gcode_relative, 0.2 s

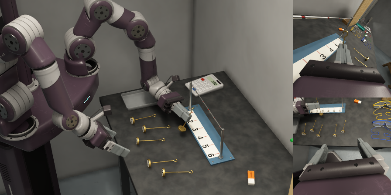R 364 -76 221, 42 54 -73, 82 -57 5, 94. L 449 289 90, 90 -37 -23, -29 -90 32, 1. Camera 1017 -1050 1288, -39 70 -60, 89 46 -3

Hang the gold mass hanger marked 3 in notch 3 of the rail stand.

T1 G91 G1 X-0.1 Y0.3 Z0.1
T2 G91 G1 X1.9 Y9.6 Z-0.4 A3.0 B-7.0 C2.7 S0.0
